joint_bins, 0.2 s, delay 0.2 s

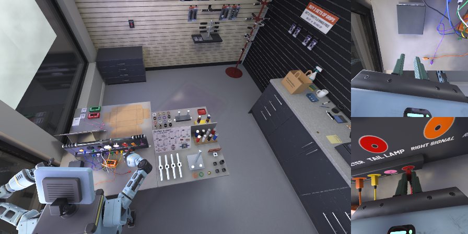R joints 106 40 -124 94 -145 42 -89, 602 -251 51, 62 2 -78, 1 -100 -2, 12. L joints 132 67 -112 122 -86 81 -138, 411 317 247, 8 -2 -100, -19 -98 0, 26. Torso joints 466. Base. Camera -69 -601 1642, 56 -11 -82, -15 -99 3

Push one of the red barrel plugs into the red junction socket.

128 127 128 126 130 127 127 15 128 128 128 128 128 128 128 60 128 128 128 128
